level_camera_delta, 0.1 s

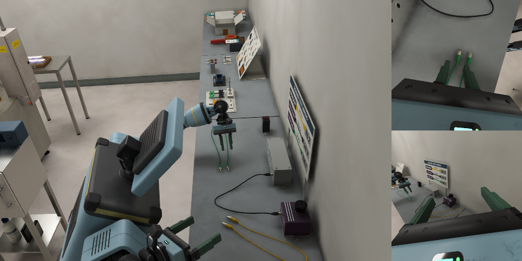R -46 731 597, 79 7 61, 60 -29 -75, 110. L 66 1068 1376, 7 84 -53, -99 1 -11, 32. Base. Camera 1163, -5 57 82, 100 9 0

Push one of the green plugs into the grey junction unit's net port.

L500508495500500500497
